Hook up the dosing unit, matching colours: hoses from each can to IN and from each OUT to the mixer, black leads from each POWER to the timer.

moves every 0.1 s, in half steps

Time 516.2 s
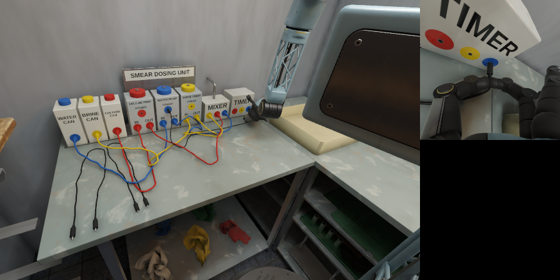C535 R576627504498550587574442535000t500489657i530619662m500506658r470619662e583478427

R499498504t500511493i500492506m500482489r500492506
R498496506t500509495i500495503m500486492r500494504
R496496507t500507496i500502499m500489494r500496503
R495498511t500504498i500506495m500493497r500500499
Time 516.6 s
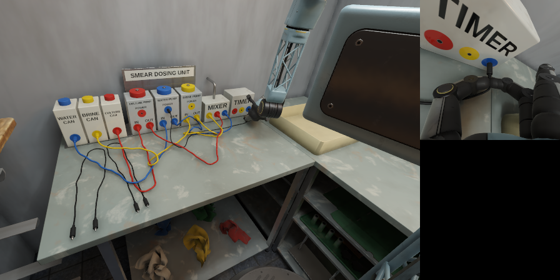C535 R576627504498550587574442535000t500488657i530607671m500507659r470610668e583478427

R493496517t500502499i500509493m500496499r500502498
R491494522i500510492r500505496
R490494520i500510492
R489492518i500510492r500504497
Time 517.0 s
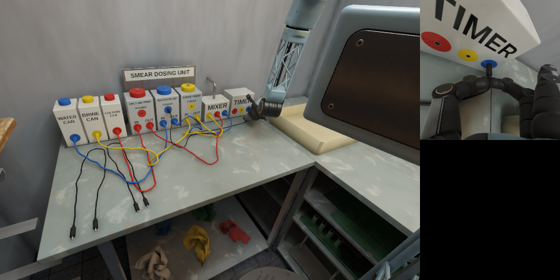C535 R576627505498550587574442535000t500487657i530612668m500507659r470614666e583478427

R490494520t500504499m500495498
R491496522
R489496522t500505499i500505496m500493498
R487492521m500492497
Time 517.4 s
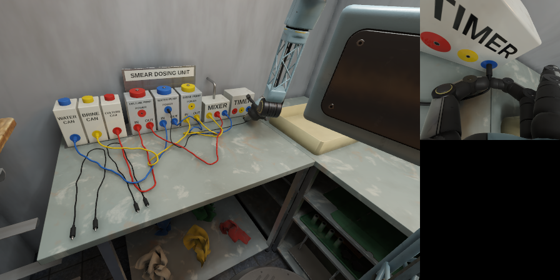C535 R576627505498550587574442535000t500487656i530615665m500508658r470616664e583478427

Rt500506499m500491497r500499501
R488492519
R492494512t500507498m500490496
R494494507
R494494505t500508497i500502498m500488495r500498501
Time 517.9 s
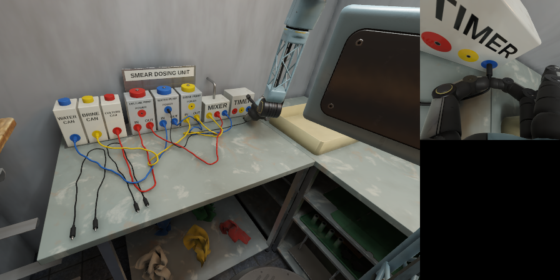C535 R576627505498550587574442535000t500487656i530616664m500508658r470615665e583478427

hold
Ri500502499m500487493r500498501
R493496508
Rt500509496m500486493r500499501
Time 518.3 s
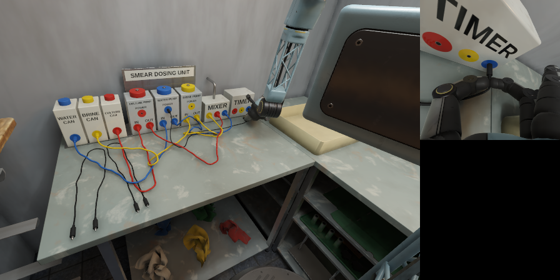C535 R576627505498550587574442535000t500487657i530616664m500508659r470612666e582478427

R497496503t500505498i500503497m500492496r500503499
R498496499t500497500i500505495m500503499r500508494
Rt500491501i500507494m500511501r500511491
Rt500491501m500512501r500506495
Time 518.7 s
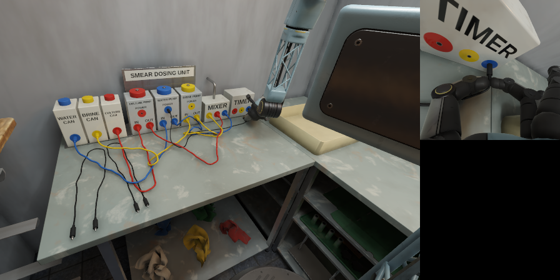C535 R575627505498550587574442535003t500485657i530621660m500511659r470617663e582478427

R500498500t500491501m500511501r500507493
R499496496t500496501m500505501r500505496
R490484485500502500500t500499500m500501500r500505496
R477470470500504500500
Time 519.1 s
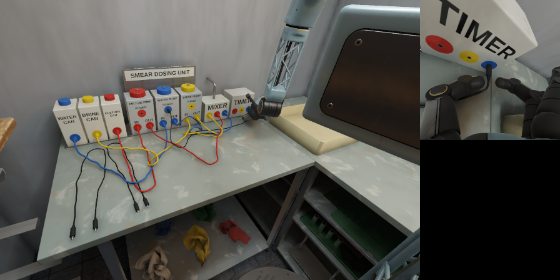C535 R575626504498550587574442535020t500478658i530625657m500521660r470621660e582476427

R460464451498510501500r500503497
R446462434497518503500
R432464420497530503500
R423466413497540503500
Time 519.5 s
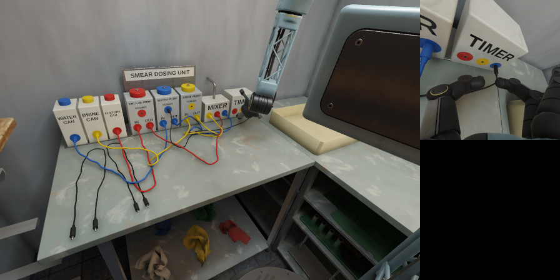C535 R564617490509551586579445525019t500478658i530624657m500520660r470625657e572467426

R420468410496546505500
R422470410496550507500e436482485
R422472410496552507500e440488484
R420472410496554507500e440496484
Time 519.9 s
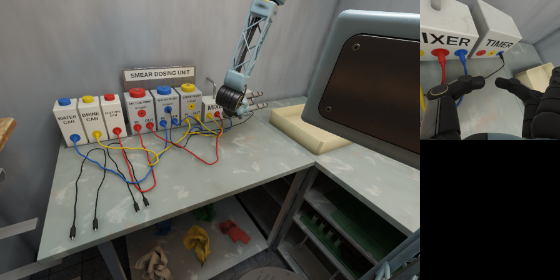C535 R548610471535554576586450497019t500478658i530624657m500520660r470625657e558462423

R416472409498556508500e442504485
R417474407498558508500e450516487
R419480407498558508500
R418480409500558508500
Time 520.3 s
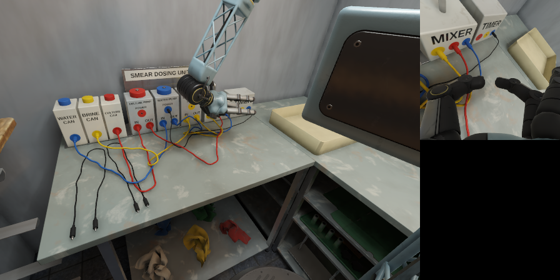C535 R533605453556558559582454466019t500478658i530624657m500520660r470625657e547464420

R419484407502558509500
R419486407502560509500
R421490408502562507500e464544487
R421496408504564507500
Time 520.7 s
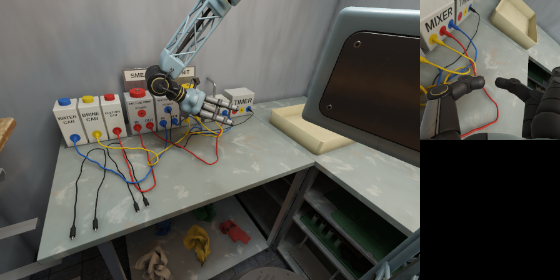C535 R514602430574562528559461430019t500478658i530624657m500520660r470625657e538471417

R421500408506564508500
R421504408506564508500
R423510409506566508500
R425514409507566506500
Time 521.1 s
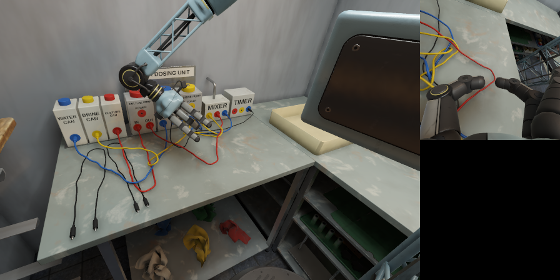C535 R496602409575566495522468408019t500478658i530624657m500520660r470625657e530479414

R426518410509568505500e488550492
R426522410509570505500
R426528410510570503500
R428530410510570503500
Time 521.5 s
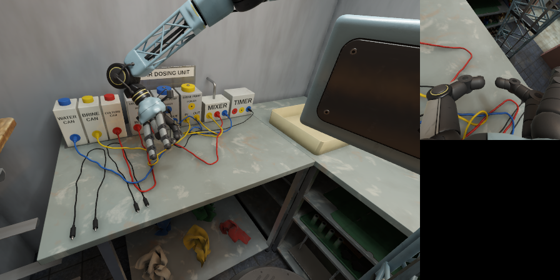C535 R480607389564569465475475406019t500478658i530624657m500520660r470625657e528489412

R429536408510570501500
R430538411510572501500
R435540416508568500500
R441540424506562500500e520532504
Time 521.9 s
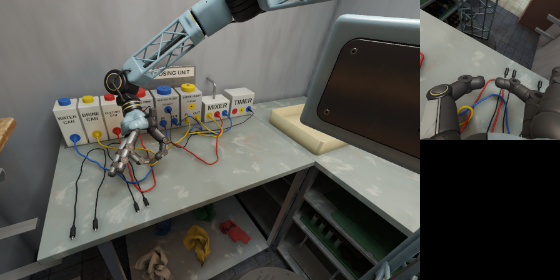C535 R464615369541572444432483428019t500478658i530624657m500520660r470625657e528495411

R457536441504546499500e514530502
R472530461504530501500e510522501
R485522479502518501500
R494510492
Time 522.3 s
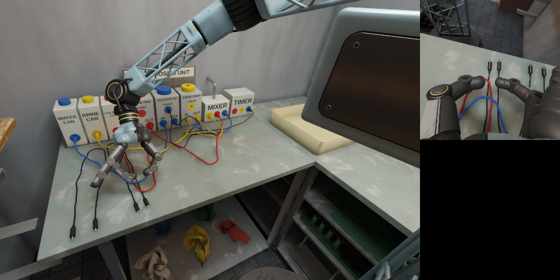C535 R457621359528573438417486447019t500478658i530624657m500520660r470625657e530499411

hold
R500502500
hold
hold
R509514482504506501500
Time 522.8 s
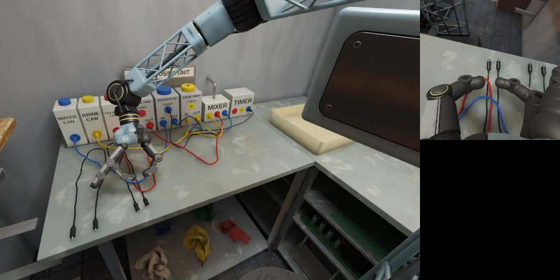C535 R457622359527574438416486447019t500478658i530624657m500520660r470625657e530500411

R519528464510510503500
R523538459512512503500
R519540462512512503500
R514538473508510502500
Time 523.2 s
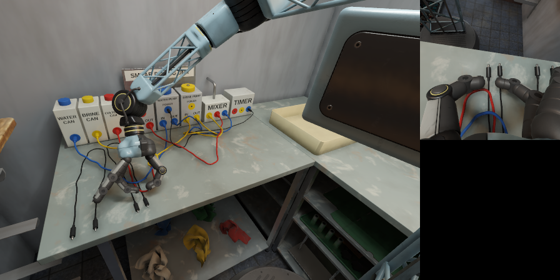C535 R461628352522578441413488453019t500478658i530624657m500520660r470625657e532499412

R506534485
R502526494
R501520498
R500512500
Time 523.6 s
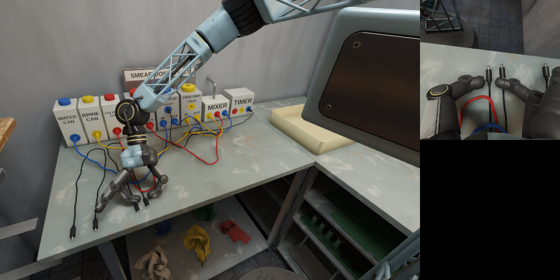C535 R462636349519579442411489455018t500478657i530624657m500520660r470625657e531502411

hold
hold
hold
R498506499499500502500m500499500
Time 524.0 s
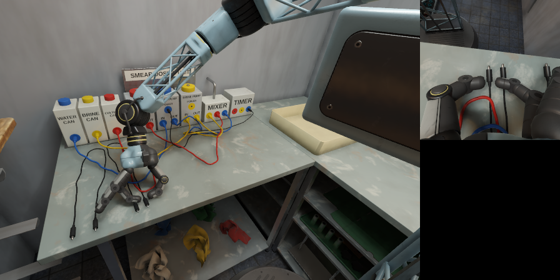C535 R462636349519579442411489455018t500479657i530624657m500520660r470625657e531502411

Rt500499502
R498504499499494502500
R498502499500486500500
R498502499500488500500t500499502
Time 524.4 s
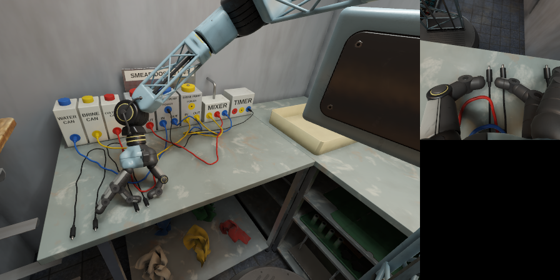C535 R462636349521580443413489451017t500478657i530624657m500519660r470625657e530502410

R500506500
R499506502499498502500
R499506502t500499502
Rm500501500
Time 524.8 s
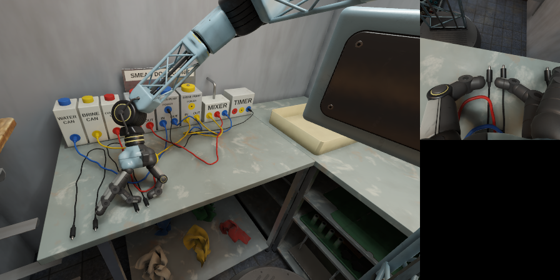C535 R462636349523580444414489449017t500479658i530624657m500519660r470625657e529502410

hold
hold
hold
hold
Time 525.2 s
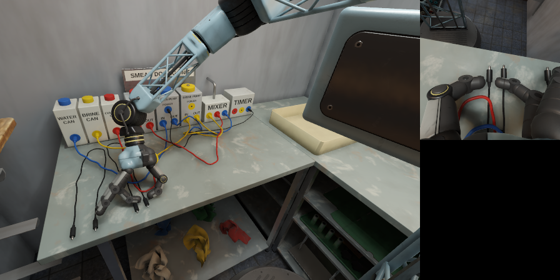C535 R462636349523580444414489450018t500479658i530624657m500520660r470625657e529502410

Rt500501501m500498500
Rt500504500m500495500
hold
Rt500504500m500495500
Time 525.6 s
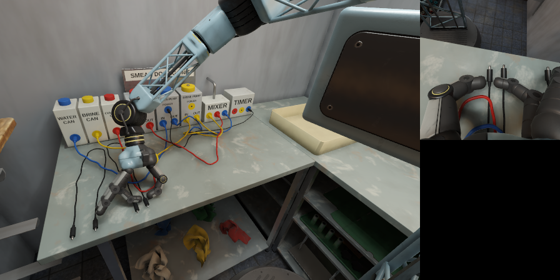C535 R462636349523580444414489449012t500481657i530624657m500516660r470625657e529502410

Rm500495500
Rt500503501m500495500
Rm500495500
Rt500499500m500499499
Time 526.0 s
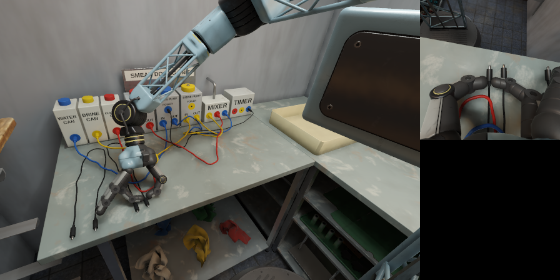C535 R462636349523580444414489449006t500483657i530624657m500512660r470625657e529502410

Rt500500499i500495504m500497497r500495504
Ri500493506r500493506
Rt500502500i500493506m500496499r500493506
R500504500i500492506r500492506
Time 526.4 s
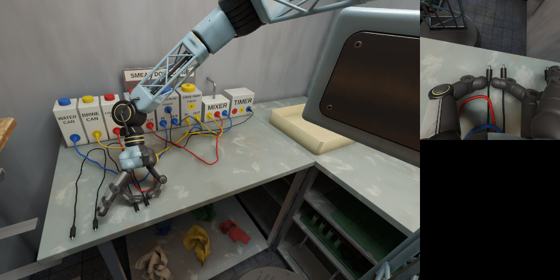C535 R462636349522580444414489449006t500482657i530619662m500512659r470621660e529502410

Ri500492506r500492506
Ri500493505r500492506
Ri500493504r500492506
R502502499t500505498i500496502m500493496
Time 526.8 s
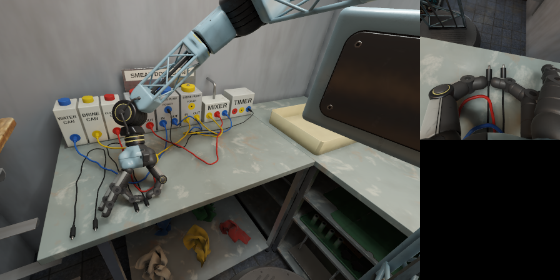C535 R462636349522580444415488449006t500482657i530610668m500511660r470618663e529502410

R506492493498494499500t500513493m500481488r500492506
R510482486498486499500t500520487i500498501m500470477
R517474478496474501500t500524484i500494504m500465471r500492505
R525472472496460501500i500492504m500466473r500492505
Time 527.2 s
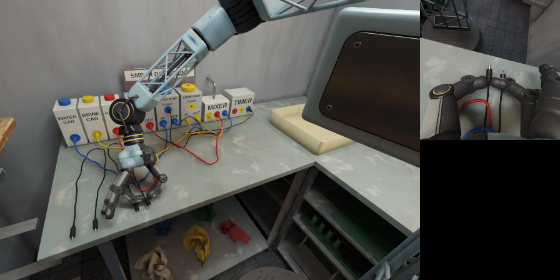C535 R463633347525579445418487444005t500483658i530607670m500511660r470611668e528500410

R530478475496450501500t500521486i500492505m500470478r500492505
R532482484496444501500t500522484i500492504m500469477r500492505
R533486495498442499500t500524482i500494503m500466473r500493504
R535490502498442499500t500525480m500465471r500496502e459488476
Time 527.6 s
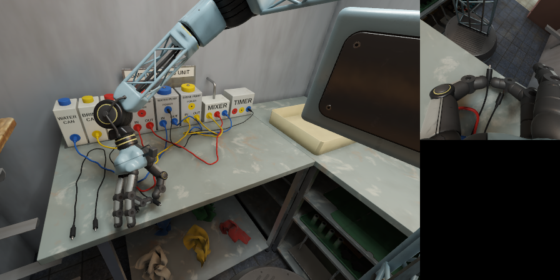C535 R471628343546578457450483415005t500483659i530596676m500511660r470601674e520496405

R540492507498442499500e466484480
R542490512500442500500r500498500e464478479
R544488521501442498500r500498501e466474480
R548486527501442498500r500497501e472472483
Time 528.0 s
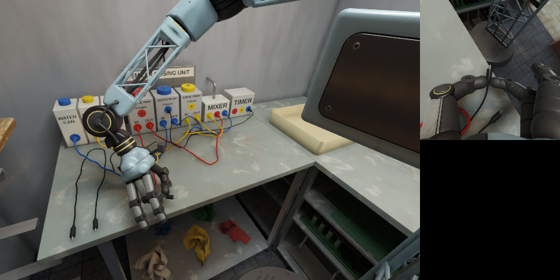C535 R481626347559578480490482402004t500483659i530595676m500511660r470597675e513492402

R552484536501440498500
R557482546501440498500
R560482553501442498500
R560482557501442496500
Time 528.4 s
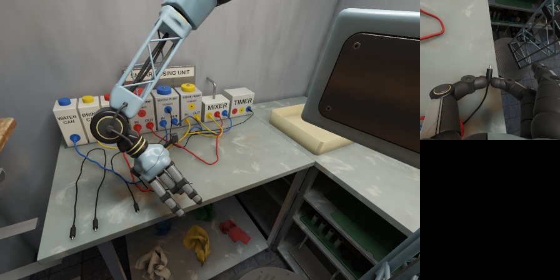C535 R493622356563577507533481408004t500483659i530595676m500511660r470595676e510483401

R558480565501444496500e505454506
R557480569501446498500
R555480575500448500500
R552480580500450500500t500526479m500465472r500499500
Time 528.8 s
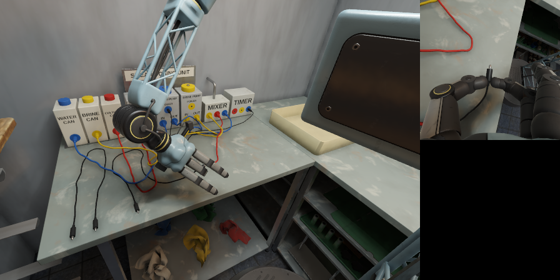C535 R505618372556577531567480429004t500483659i530595676m500511660r470595676e512472402

R545480582502454499500
R537482586502456499500e525452514
R530482588500456500500e531454515
R524482590500454500500e535454516
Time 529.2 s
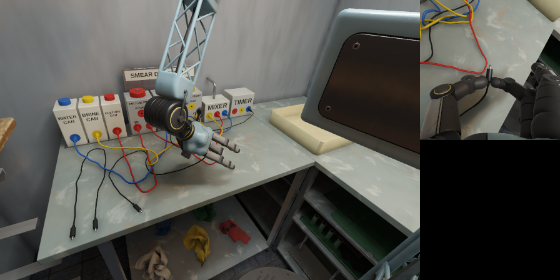C535 R513614391542577549588480456004t500483659i530595676m500511660r470594676e518461405

R515482592502450501500e530454511
R507484592501450502500
R498484591501450502500
R493484594499450502500
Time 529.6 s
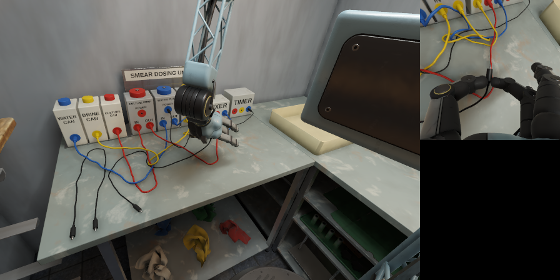C535 R514611412520577561598481491004t500483659i530595676m500511660r470594676e525451408

R487486594499452504500
R481488594499456504500
R475492593499462504500
R467494590499468504500
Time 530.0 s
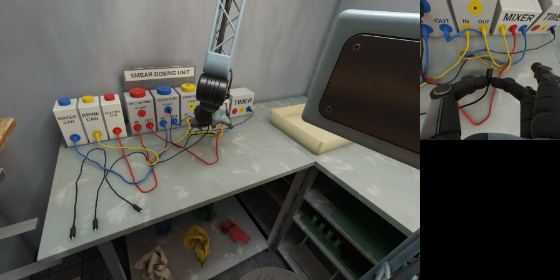C535 R510609432499578563596482524004t500483659i530595676m500511660r470594676e535443411

R463496591497474503500
R460498588497478503500
R457500583497484503500
R457500577497488503500t500526478m500465473
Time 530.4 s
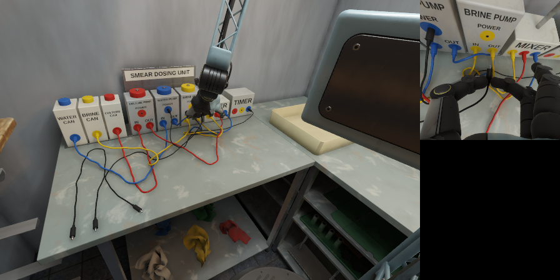C535 R503608449488579561591484539004t500483659i530595676m500511660r470594676e540441412

R466500561498492501500
R475500543496496501500
R485500523
R495500511t500524480i500499500m500466474
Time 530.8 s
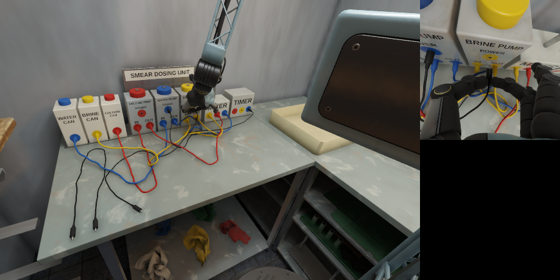C535 R496608461484580557589486544004t500484659i530595676m500512661r470594676e539442412

R499500502500500500500t500521483i500495502m500470478r500496502
Rt500518486i500491503m500474483r500492503
Rt500515488m500479487
Rt500513490i500498501m500482490r500498501
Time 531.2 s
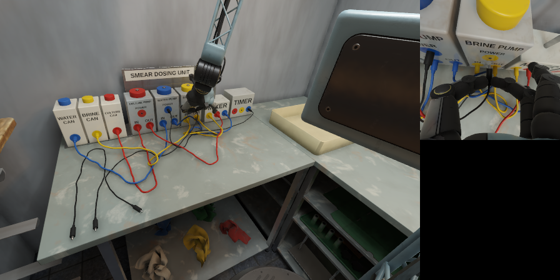C535 R495608461484580557589486544004t500484658i530587679m500512662r470588679e539442412

Ri500512495m500482489r500512495
Ri500522489r500522489
Ri500523488r500523488
Ri500522486r500522486
